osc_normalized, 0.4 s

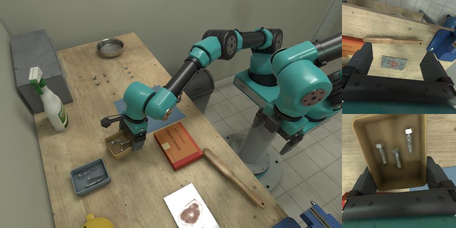R 881 -35 53, 30 2 -95, 10 -99 1, 89. L 559 274 223, 0 0 -100, 0 100 0, 94. Camera 1002 437 732, -35 -56 -76, -86 51 2

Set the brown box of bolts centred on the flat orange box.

[-0.170, 0.071, 0.153, -0.003, 0.011, 0.427, -0.84, 0.000, 0.000, 0.000, 0.000, 0.000, 0.000, -1.00]
